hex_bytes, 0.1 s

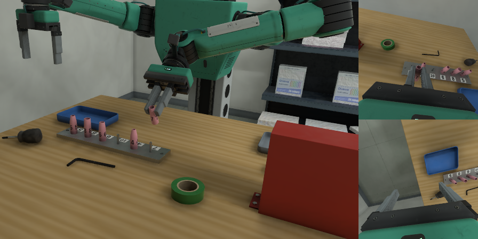R -368 161 876, 0 100 0, 89 0 -46, 110. L -48 241 712, -33 60 -73, -91 1 41, 16. Camera 1137, 2 35 94, 100 -5 0

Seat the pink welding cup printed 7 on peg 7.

8018067FE8008008000008267A28987A5968828FFF
